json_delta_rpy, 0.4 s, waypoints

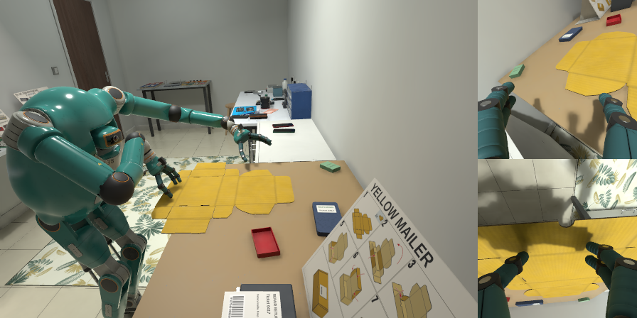R 370 -6 828, 47 6 -88, -3 100 5, 88, tips 0 -53 145, 12 51 147, -12 51 147. L 705 250 875, 65 -64 -42, -76 -53 -37, 126, tips 0 74 145, 12 -73 146, -12 -73 146. Base. Camera 767 -960 1357, -11 91 -39, 99 9 -7

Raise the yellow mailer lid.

{"right": {"position": {"x": 1.2, "y": -0.4, "z": -30.2}, "thumb": {"thumb_x": 0.0, "thumb_y": -0.2, "thumb_z": 0.7}, "index": {"index_x": 0.0, "index_y": 0.6, "index_z": 0.0}, "middle": {"middle_x": 0.0, "middle_y": 0.6, "middle_z": 0.0}}, "left": {"position": {"x": 18.6, "y": 0.7, "z": -38.9}, "rotation": {"roll": -13.6, "pitch": 4.8, "yaw": 7.7}, "thumb": {"thumb_x": 0.0, "thumb_y": -0.5, "thumb_z": 0.0}, "index": {"index_x": 0.0, "index_y": 0.1, "index_z": 0.1}, "middle": {"middle_x": 0.0, "middle_y": 0.1, "middle_z": 0.1}}}
